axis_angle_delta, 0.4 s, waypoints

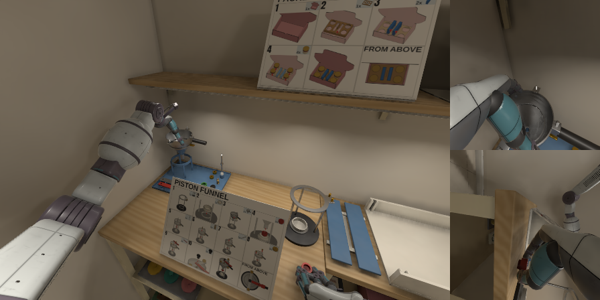R 468 -242 20, 88 7 -46, -6 100 5, 16, tips 22 33 153, 23 82 155, 9 56 78. L 954 342 261, 21 -37 -90, -87 -50 1, 119, tips 21 16 150, 30 -138 148, 5 -136 152. Base. Camera 140 10 695, 85 9 -52, 10 -99 0

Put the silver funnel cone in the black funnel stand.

right position: -0.1 0.0 0.0; gripper: 0.1; thumb: 0.2 1.6 -0.4; index: 0.2 -1.5 -0.4; middle: 0.0 0.0 0.0
left position: -5.3 -7.7 1.4; rotation: 0.39 0.54 0.75 0.3; gripper: 11.7; thumb: -0.1 -3.2 0.4; index: -0.1 2.3 0.5; middle: 0.2 2.1 0.3
base: 0.0 0.0 0.0
